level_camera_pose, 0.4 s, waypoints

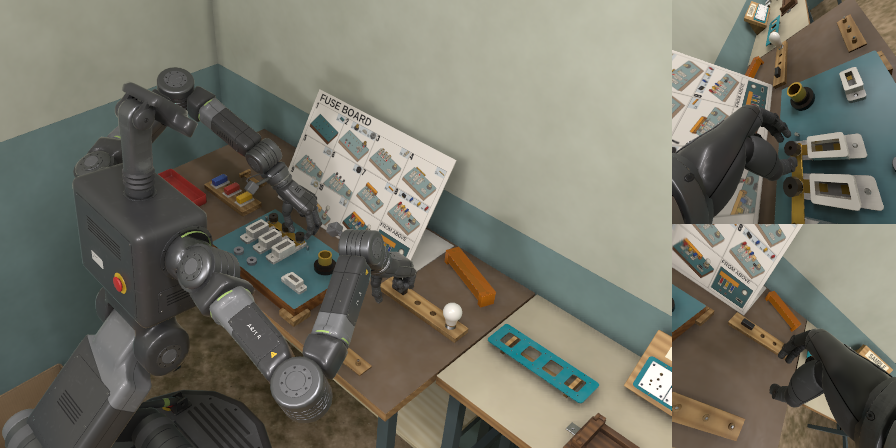R 126 1103 1166, 0 100 0, 75 0 66, 43, tips 15 18 124, 23 76 125, 6 76 125, -10 40 66, -22 39 60. L -83 1188 1485, 0 100 0, -91 0 40, 32, tips 15 -23 125, 24 -70 126, 6 -69 125, -10 -40 63, -21 -39 57. Base. Camera 1272, 1 62 79, 100 -1 0
R531776542500600500575500566043t500500500i500500500m500500500r500500500l500500500 L479797621500600500409500540032t500500500i500500500m500500500r500500500l500500500 B500500500

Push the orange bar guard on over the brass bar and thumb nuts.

R557782565499600500585501553058t500492500i500507500m500508500 L460785637500600499401500516031r500500503l500500503
